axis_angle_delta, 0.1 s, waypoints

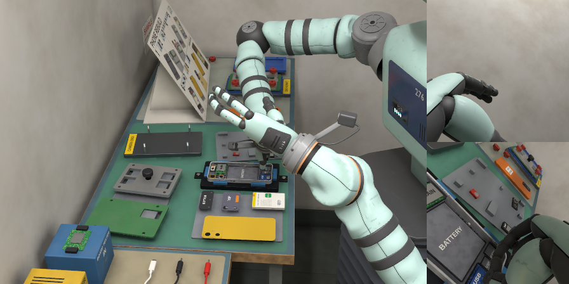R 333 -248 36, -1 0 -100, -35 -94 0, 0, tips 15 33 88, 16 45 89, 6 37 54. L 483 128 452, 16 -97 17, -89 -22 -39, 81, tips 13 10 103, 18 -89 104, 3 -89 105. Base. Camera 684 901 872, -16 -83 -53, -98 22 -4

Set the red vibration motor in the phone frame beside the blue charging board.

right position: 2.1 -6.7 -0.1; rotation: -0.31 -0.60 0.74 0.5; gripper: 1.5; thumb: 0.0 -1.2 0.2; index: -0.1 1.4 0.3; middle: -0.1 0.0 0.8
left position: 0.0 -0.1 0.0; rotation: 0.52 -0.38 0.77 0.1
base: 0.0 0.0 0.0
